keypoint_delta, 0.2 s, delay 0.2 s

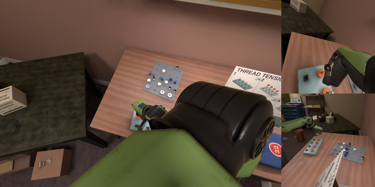R -10 700 244, 0 100 0, -58 0 81, 12, tips 17 28 107, 18 65 109, 6 45 65, -10 42 57. Base. Head -40 62. Camera 785, 0 88 47, 100 0 0

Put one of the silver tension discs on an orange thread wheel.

R500512502493500509507500490t500503498i500495497m500500500r500499501 B500500500 E500500
